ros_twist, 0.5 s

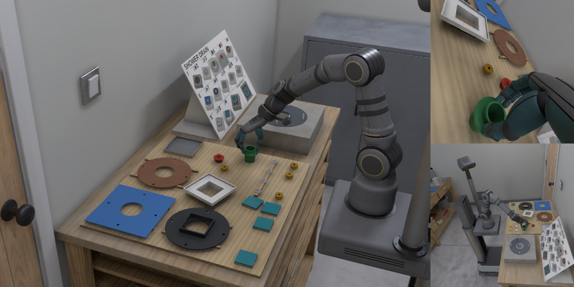R 463 -95 60, 0 0 -100, 87 49 0, 35, tips 12 15 105, 18 60 105, 3 64 106. Base. Camera 64 1361 947, 29 -81 -50, -94 -35 2

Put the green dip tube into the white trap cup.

twist: {linear: {x: 0.000, y: 0.000, z: 0.000}, angular: {x: 0.00, y: 0.00, z: 0.00}}
gripper: {position: 0.015}
thumb: {thumb_x: 0.002, thumb_y: 0.026, thumb_z: -0.006}
index: {index_x: -0.001, index_y: -0.014, index_z: -0.003}
middle: {middle_x: 0.000, middle_y: -0.009, middle_z: -0.002}
cmd_vel: {linear: {x: 0.000, y: 0.000}, angular: {z: 0.000}}
